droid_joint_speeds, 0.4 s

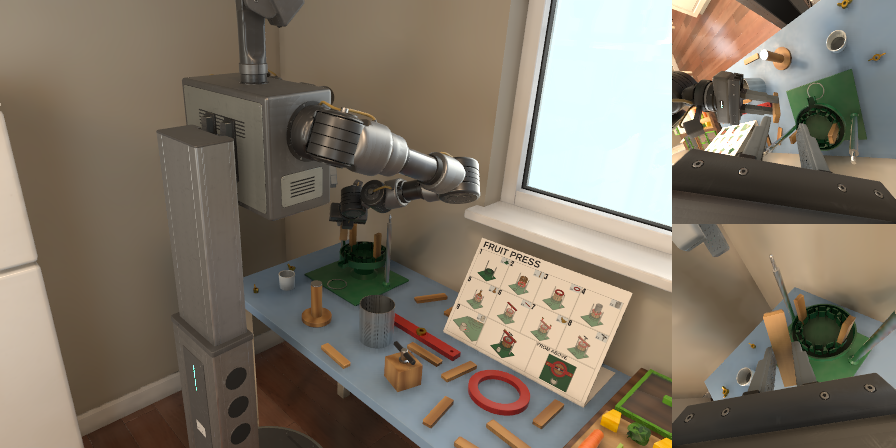R joints 69 16 -118 118 -2 -55 -86, 413 68 1014, 44 63 -64, 76 -64 -11, 23. L joints 90 41 -98 109 -62 22 126, 446 158 1119, -25 -46 -85, 51 68 -52, 37. Torso joints 919. Base. Camera -642 -1034 1667, 62 67 -40, 74 -68 1

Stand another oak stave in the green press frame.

[-0.11, -0.16, -0.08, -0.07, 0.66, -0.03, -0.78, 1.00, -0.04, -0.04, -0.02, 0.00, -0.02, -0.02, 0.05, 0.67, 0.002, 0.000, 0.000, 0.000]
